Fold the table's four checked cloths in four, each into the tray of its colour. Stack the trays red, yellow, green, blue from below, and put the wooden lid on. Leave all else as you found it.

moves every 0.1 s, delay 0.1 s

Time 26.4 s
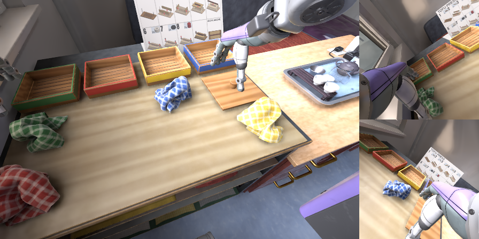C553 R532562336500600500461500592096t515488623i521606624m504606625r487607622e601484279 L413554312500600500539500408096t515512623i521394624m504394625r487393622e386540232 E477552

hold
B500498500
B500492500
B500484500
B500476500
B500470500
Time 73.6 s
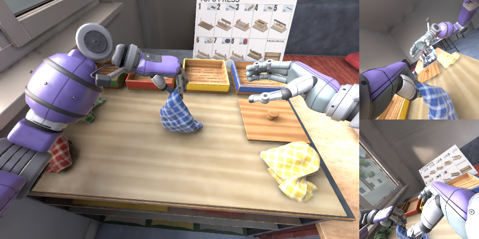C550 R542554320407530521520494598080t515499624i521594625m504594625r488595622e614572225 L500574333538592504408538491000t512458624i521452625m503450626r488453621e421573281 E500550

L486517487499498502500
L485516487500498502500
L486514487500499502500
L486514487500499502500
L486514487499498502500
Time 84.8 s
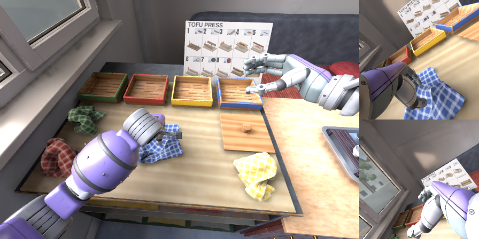C550 R542553327407530521520493598080t515499624i521594625m504594625r488595622e614571232 L483623332500600500499500400038t515480625i521426625m503427625r488426622e428596260 E500550

L500506500
L500506500
L500506500
L500506500
L500506500
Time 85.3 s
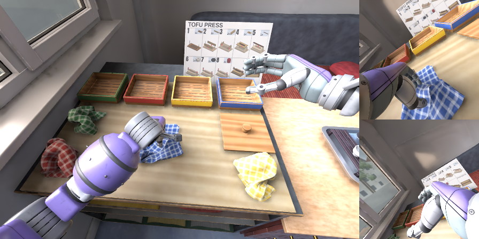C550 R542553327407530521520493598080t515499624i521594625m504594625r488595622e614571232 L483626332500600500499500400038t515480625i521426625m503427625r488426622e429597258 E500550

L500506500
L500505501
L500506501
L500506500
L500506499
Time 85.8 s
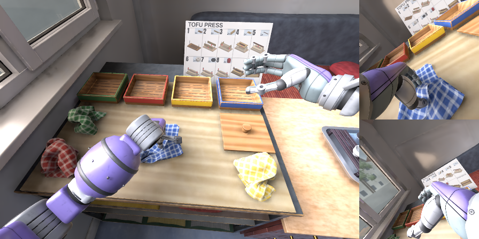C550 R542553327407530521520493598080t515499624i521594625m504594625r488595622e614571232 L483629332500600500499500400038t515480625i521426625m503427625r488426622e429597258 E500550

L500500500
Lt501500500i501500501
hold
hold
hold
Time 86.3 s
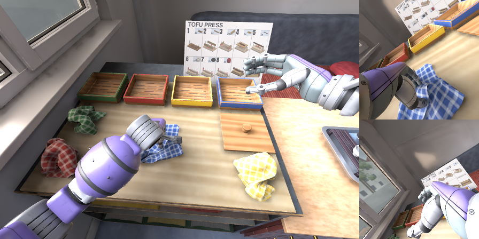C550 R542553327407530521520494598080t515499624i521594625m504594625r488595622e614571231 L484629332500600500499500400037t515479625i521427626m503427625r488426622e429597258 E500550

hold
L500501499
hold
L500502500i500500499
hold
L500502500
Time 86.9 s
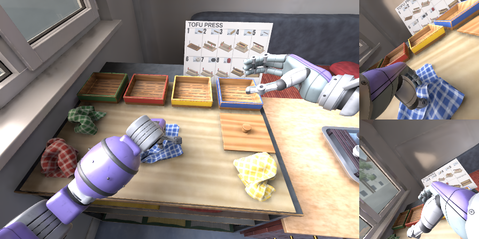C550 R542553327407530521520493598080t515499624i521594625m504594625r488595622e614571232 L483629332500600500499500400038t515479625i521426625m503427625r488426622e429597257 E500550

hold
Li499501500
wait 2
Lt500498500m501501501r500503500
Lt500495500i501504501m501504501r500505500
Lr500506500
Lt500495500i500504500m500505500r500506500
L500503499t500495500i500507500m500506500r500506500
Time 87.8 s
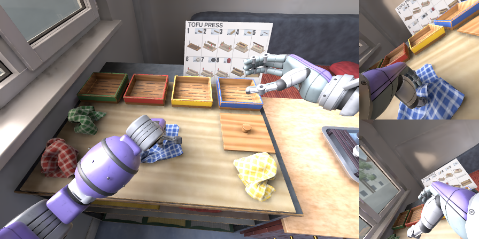C550 R542553327407530521520493598080t515499624i521594625m504594625r488595622e614571232 L483629332500600500499500400030t515475625i521429626m504430626r488431622e429597257 E500550

Lt500495500m500506500r500506500
Lt500495500i500506500m500505500r500506500
Lt500495500i500507500m500506500r500506500
Lt500495500i500507500m500506500r500506500
L499502499t500495500i500507500m500506500r500506500
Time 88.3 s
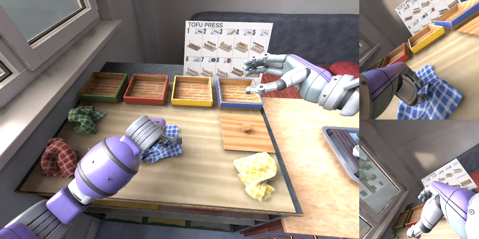C550 R542553327407530521520493598080t515499624i521594625m504594625r488595622e614571232 L484629332500600500499500400016t515469625i521437626m504438626r488441622e429597257 E500550

Lt500495499i500507499m500506499r500506500
Lt500494499i500507499m500506499r500506500
L500503500t500495500i500507500m500505500r500506500
Lm500505500r500506499
Lt500495500i500507499m500505500
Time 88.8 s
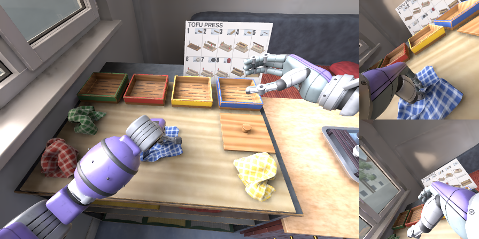C550 R542553327407530521520493598080t515499624i521594625m504594625r488595622e614571232 L483629332500600500499500400002t515464625i521446626m504446626r487450622e429597257 E500550

Lt500493500i500507498m500506500
L500502499t500494499i500505498m500502499r500501500
Lt502480493i498513495m500506497
Lt504464483i497521490m501511493
Lt507453472i496528485m501515491
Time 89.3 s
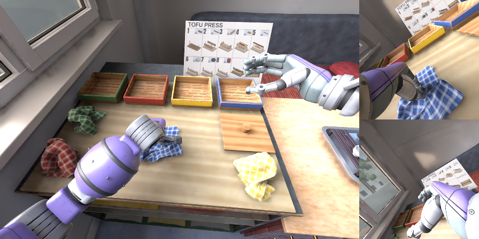C550 R542553327407530521520493598080t515499624i521594625m504594625r488595622e614571232 L483629332500600500499500400000t515464626i521450626m504448626r487453622e429597257 E500550

hold
Lt507454473
L499502500
hold
hold
hold
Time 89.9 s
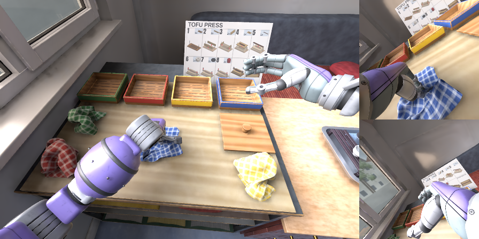C550 R542553327407530521520493598080t515499624i521594625m504594625r488595622e614571232 L484629332500600500499500400000t514461625i522449626m505449626r487453622e429597257 E500550

L498499501
L497496501
L497492502
L496489503
L496487503
L496486503
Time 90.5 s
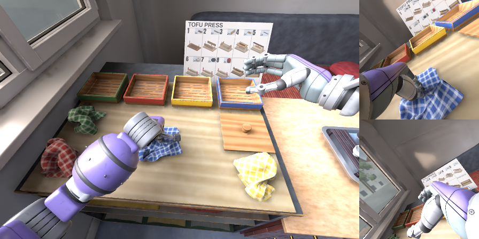C550 R542553327407530521520493598080t515499624i521594625m504594625r488595622e614571232 L482626333500600500499500400000t514461625i522449626m505449625r487453622e428596258 E500550

L496486503
L496487503
L497490502
L498492501
hold
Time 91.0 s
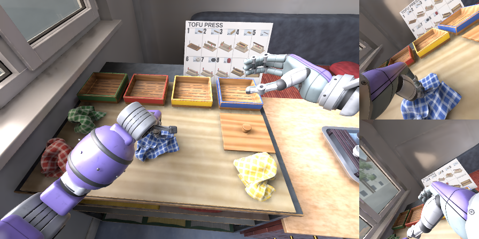C550 R542553327407530521520493598080t515499624i521594625m504594625r488595622e614571232 L480619334500600500499500400000t514461625i522449626m505449625r487453622e427595261 E500550

hold
hold
hold
hold
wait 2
R500503500t500506500i500494500m500495500r500495500 L500492500501501498500
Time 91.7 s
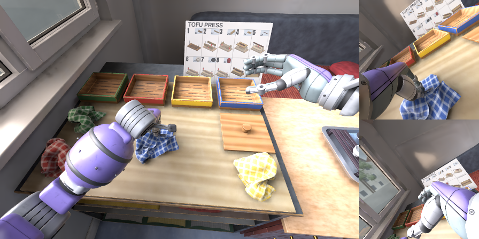C550 R542553327407530521520493598080t515499624i521594625m504594625r488595622e614571232 L480618334500600500499500400000t514461625i522449626m505449625r487453622e427595261 E500550

R500507500r500490500 L500483500501501496500
R499512500t500506500i500494500m500495500r500495500 L499473500502502493500
R499515500t500506500i500494500m500495500r500495500 L499467499502502492500
R499516500i500496500m500495500r500497500 L500463499503503491500
R499516500t500505500i500497500m500499500 L501462499503503490500e492493506
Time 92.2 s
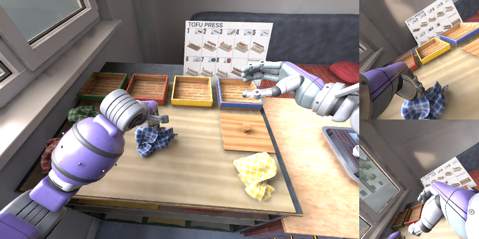C550 R542558327407530521520493598065t515507624i521586625m504588625r488587622e613572230 L480606334510599503497503400000t514461625i522449626m505449625r487453622e425593262 E500550

R498516500t500513500i500493500m500496500 L500462499503503490500
R498515500t500501500i500499500m500499500 L500463499502503490500
R498514500t500498500i500501500 L501463499502503490500
R498514500 L501462499501503489500
R496514500 L501463499501503489500
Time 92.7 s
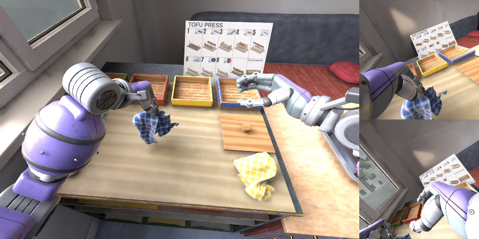C550 R541566327407530521520493598058t515511624i521583625m504585625r488585622e612575228 L481587334528596506492509401000t514460625i522450626m505449626r487453622e423590265 E500550

R495513500 L501463500500503488500
R494512500t500499500 L501463500500504488500
R494512500 L501464499500504488500
R493512500 L502464499500504488500
R492512500 L503463499500503488500
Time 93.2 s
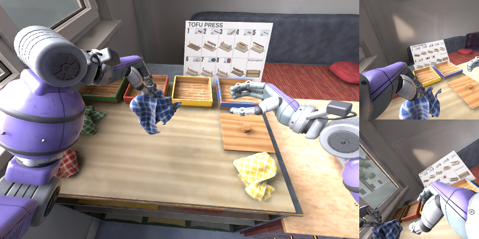C550 R538572327407530521520493598060t515510624i521584625m504585625r488585622e609579227 L482569333546589504488511401000t514460625i522450626m505449626r487453622e424586271 E500550

R491511500 L502463499500503488500
R491510500 L502466499500503488500
R492508500 L502471499500503490500
R495506500 L502479500500502493500
R497503500 L501489500500501496500
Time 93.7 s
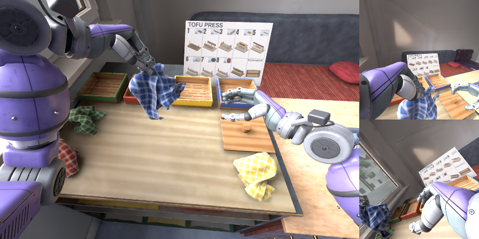C550 R534578327407530521520493598060t515509624i521584625m504585625r488585622e605583227 L484550332564577501485513402000t514460625i522450626m505449626r487453622e426582278 E500550

hold
hold
L500500500
hold
hold
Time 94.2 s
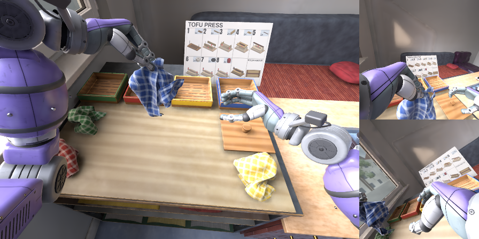C550 R533578327407530521520494598060t515509624i521584625m504585625r488585622e605584227 L485548332566575500485514402000t514460625i522450626m505449626r487453622e427581279 E500550

hold
hold
hold
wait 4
R494496503500499502500t500505500i500495500m500495500r500496500
R487490505499497504500r500495500
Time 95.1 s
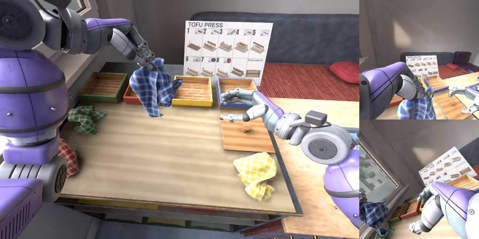C550 R533578327407530521520493598060t515509624i521584625m504585625r488585622e605584227 L485548332566575500485514402000t514460625i522450626m505449626r487453622e427581279 E500550

R480485509499495506500t500505500i500495500m500495500r500495500
R475482510499493507500t500504500i500496500m500496500r500495500 L500500500
R473481511499493508500t500508500i500495500r500497500
R474483510498493508500t500501500i500498500
R475486508498493509500t500506499i500496499m500497499
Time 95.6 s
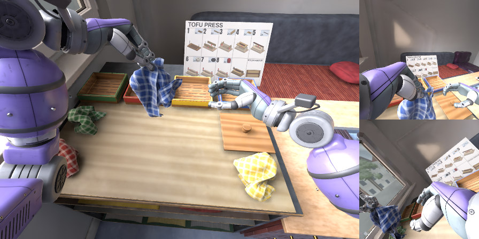C550 R523570331403521512512497599046t515516624i521577625m504578625r488578622e600587238 L485548332566576500485514402000t514460625i522450626m505449626r487453622e427581279 E500550

R477490506499493508500t500498500i500501500m500499500
R478494504499494506500
R479497502499496504500
R481499501
R482500501
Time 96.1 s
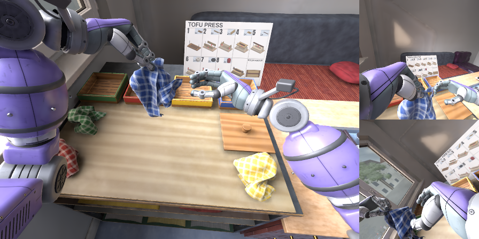C550 R510565333400509501501500600044t515517624i521576625m504576625r488578622e592590248 L485548332566576500485514402000t514460625i522450626m505449626r487453622e427581279 E500550

R483499500
R484499500
R485500500
R486500500
R490499500
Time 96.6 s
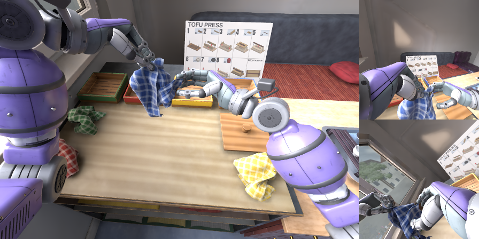C550 R502565334400508501501500600045t515517624i521577625m504577625r488578622e586593251 L485548332566575500485514402000t514460625i522450626m505449626r487453622e427581279 E500550

R493500500
hold
hold
hold
hold
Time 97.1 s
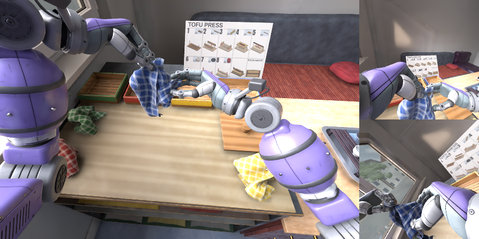C550 R498565334400508501501500600045t515517624i521577625m504577625r488578622e583594252 L485548332566575500485514402000t514460625i522450626m505449626r487453622e427581279 E500550

hold
R501500500t500502500i500499500m500498500r500498500
Rt500505500i500495500m500495500r500495500
R501500500m500495500r500495500
R501500500t500504500i500495500m500495500r500495500
Rt500504500i500495500m500495500r500495500
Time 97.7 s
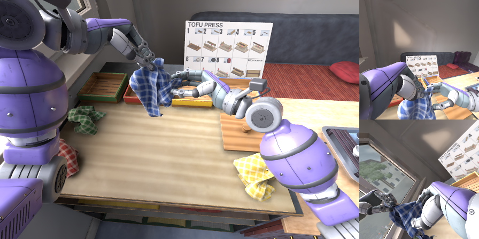C550 R499565334400508501501500600037t515521624i521573625m504573625r488574622e584594252 L485548332566575500485514402000t514460625i522450626m505449626r487453622e427581279 E500550

Rt500504500i500495500m500495500r500495500
Rt500504500i500495500m500495500r500495500
Rt500504500i500495500m500495500r500495500
Rt500504500i500495500m500495500r500495500
Rt500504500i500495500m500495500r500495500
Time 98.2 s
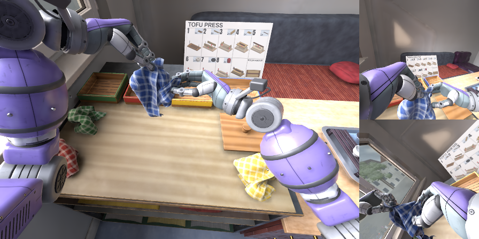C550 R499565334400508501501500600025t515526624i521566625m504565625r488566622e584594252 L485548332566575500485514402000t514460625i522450626m505449626r487453622e427581279 E500550

Rt500504500i500495500m500495500r500495500
Rt500505500i500495500m500495500r500495500
Rt500505500i500495500m500495500r500495500
Rt500505500i500495500m500495500r500494500
Rt500505500i500495500m500495500r500494500
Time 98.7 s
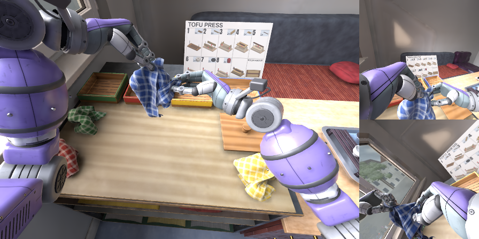C550 R499565334400508501501500600011t515532624i521558625m504558626r488559622e584594252 L485548332566575500485514402000t514460625i522450626m505449626r487453622e427581279 E500550

Rt499505500i500495500m500495500r500494500
Rt499505500i500494500m500494500r500494500
Rt500505500i500494500m500494500r500494500
Rt500505500i500494499m500495500
Rt500507499
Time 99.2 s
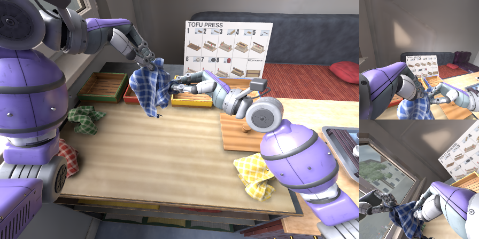C550 R499565334400508501501500600000t515538625i521552626m504550626r488550622e584594252 L485548332566575500485514402000t514460625i522450626m505449626r487453622e427581279 E500550

Rt500508499
Rt502513495i499493497m500495497
Rt504529487i498484493m501490494
Rt506542476i497476487m501486491
Rt507544474i497474486m501485491
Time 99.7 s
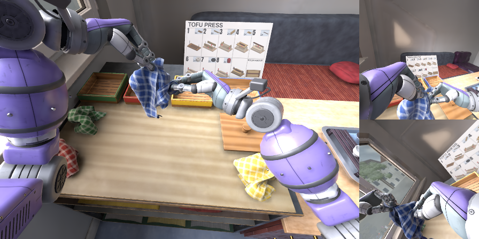C550 R499565334400508501501500600000t514540625i521550625m504548626r488547622e584594252 L485548332566575500485514402000t514460625i522450626m505449626r487453622e427581279 E500550

Rt507543474
hold
hold
hold
hold
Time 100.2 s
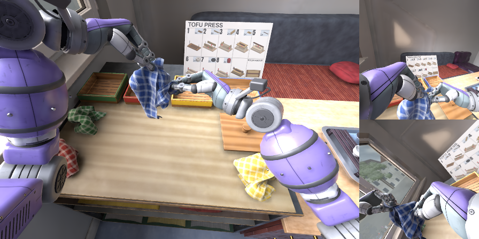C550 R499565334400508501501500600000t514542625i521549625m505548626r488547622e584594252 L485548332566575500485514402000t514460625i522450626m505449626r487453622e427581279 E500550

hold
hold
hold
hold
hold
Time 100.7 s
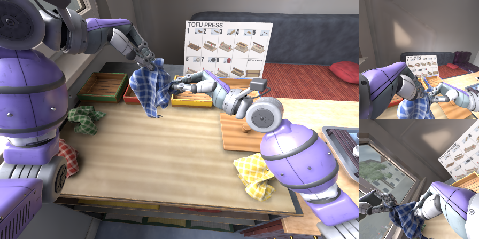C550 R499565334400508501501500600000t514542625i521549625m505548626r488547622e584594252 L485548332566575500485514402000t514460625i522450626m505449626r487453622e427581279 E500550

hold
hold
hold
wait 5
Lt507457475i496527486m500514493
Lt505470484i497516492m499505495r499493501
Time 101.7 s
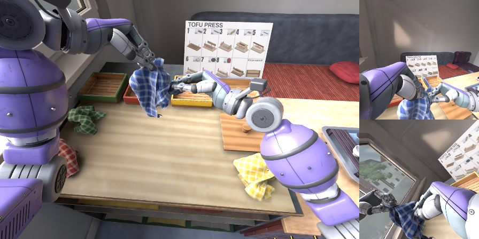C550 R499565334400508501501500600000t514542625i521549625m505548626r488547622e584594252 L485548332566575500485514402000t514460625i522450626m505449626r487453622e427581279 E500550

Lt503498496i499494499m499489499r500486501
Lt502518500i500478501m500481500r499478500
Lt503523501i499475501m501483500r500483500
Lt502524502i498477499m501484501r501491499
Lt501510500i499490499m500492500r501492500
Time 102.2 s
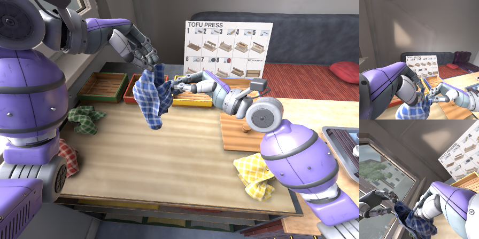C550 R499565334400508501501500600000t514542625i521549625m505548626r488547622e584594252 L485548332566575500485514402023t515472624i522434626m504433625r487433622e427581279 E500550

Lt500502500i499498499
Lr500495500
hold
hold
hold
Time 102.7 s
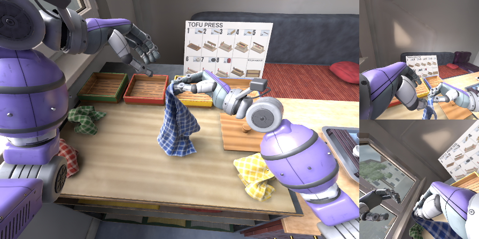C550 R499565334400508501501500600000t514542625i521549625m505548626r488547622e584594252 L485548332566575500485514402041t515481625i521425625m504425625r488425622e427581279 E500550

hold
hold
R501498500 L494494500499499498500t500504500i500496500m500496500r500496500
R502496500 L487487500499498495500t500509500i500491500m500491500r500490500
R503494500 L479482500498497492500t500509500i500491500m500491500
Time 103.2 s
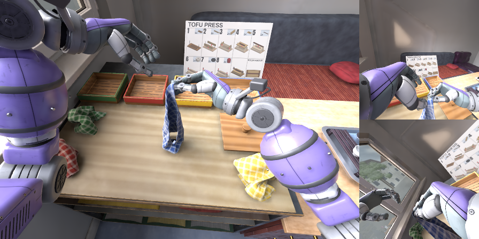C550 R499565334400508501501500600000t514542625i521549625m505548626r488547622e584594252 L485548332566575500485514402041t515481625i521425625m504425625r488425622e427581279 E500550

R504492500 L473482500497495490500
R504490500 L471488500497495490500
R503489499 L470496500498496490500
R502488498 L470506500498497491500
R502486498 L469514500498498492500
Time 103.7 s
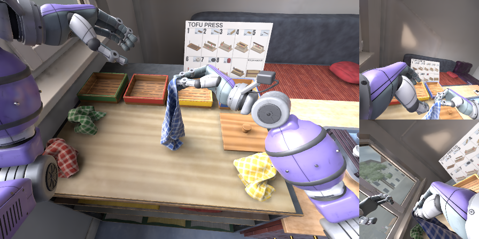C550 R501560334400508501501500600000t514542625i521549625m505548626r488547622e585592253 L471540332578563503494511401059t515490625i521416625m504416625r487415622e423581277 E500550

R502484498 L468523500499499492500e498520475
R502483498 L470528500499499492500e502521474
R502482499 L475532500499499492500e505521473
R501482499 L481533500499498493500e507519474
R501482499 L489533500499497493500
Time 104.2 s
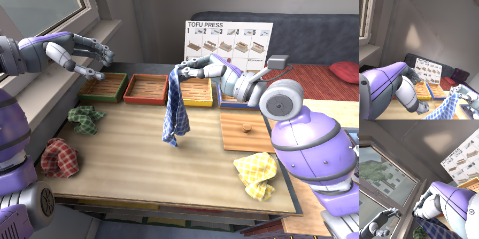C550 R502552333400508501501500600000t514542625i521549625m505548626r488547622e586590256 L456551333586551503498509400059t515490625i521416625m504416625r487415622e422590264 E500550

R500482499 L495532499499495493500
R500482500 L499532497499494493500
R500481500 L501534496499493492500
R500481500 L502536495500493492500e516517463
R500481500 L502535494500493493500e507512459
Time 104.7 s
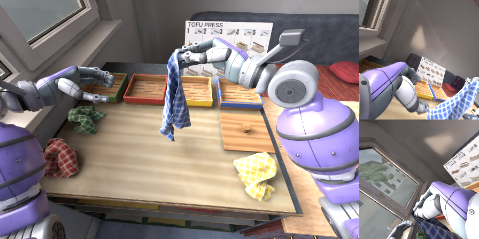C550 R502543332400508501501500600000t514542625i521549625m505548626r488547622e585588261 L453568332592539510508507401059t515490625i521416625m504416625r487415622e430601249 E500550

R500485500 L502530495500494494500e500508463
R500488500 L502523496500496495500
R500494500 L502513498
hold
hold
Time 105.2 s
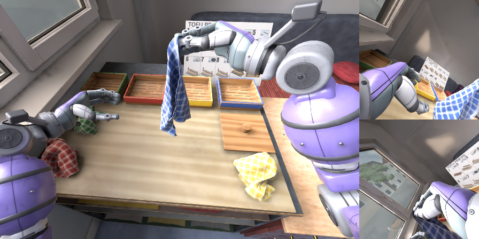C550 R502536332400508501501500600000t514542625i521549625m505548626r488547622e585585266 L454581330594530519518506402059t515490625i521416625m504416625r487415622e433605235 E500550

hold
hold
L500500500
hold
hold
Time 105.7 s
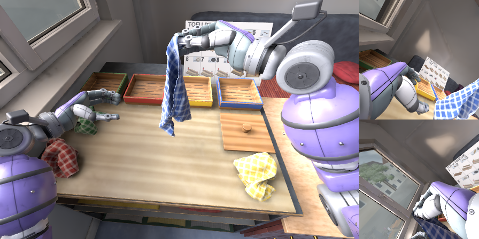C550 R502536332400508501501500600000t514542625i521549625m505548626r488547622e585585266 L455581330594530518517506402059t515490625i521416625m504416625r487415622e433605235 E500550

hold
hold
hold
hold
hold
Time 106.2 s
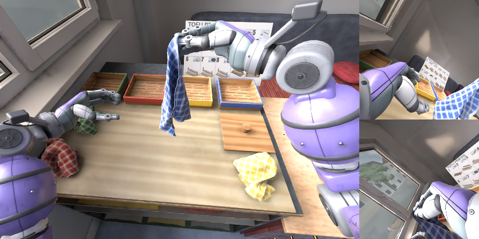C550 R502536332400508501501500600000t514542625i521549625m505548626r488547622e585585266 L455581330594530518517506402059t515490625i521416625m504416625r487415622e433605235 E500550

hold
L507499496500500499500t500498500i500502500m500501500r500501500e497500492
L516498492500500497500t500492500i500507500m500507500r500507500e496500486
L526497487500501494500t500487500i500512500m500512500r500512500e500501481
L531496485499502493500i500511500m500512500r500512500e502501480
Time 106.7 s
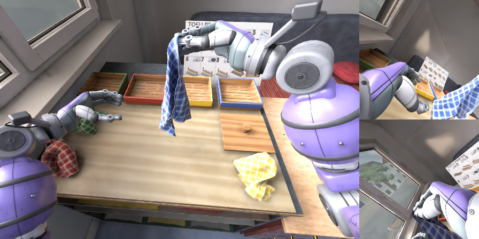C550 R502536332400508501501500600000t514542625i521549625m505548626r488547622e585585266 L458580328594529518517506402055t515488625i521418625m504417625r487417622e432605232 E500550

L534497484499502492500t500495499i500503500m500501500r500506500e503501480
L533497484500502492500t501482496i500510499m500504499r500503500e501500480
L531498486500503492500t500499500i500502500m500502500e505501484
L529497488500503492500t501490498i500507499m500506499e505500487
L527498491499503492500t500507502i500497501m500501501r500501500e503500490
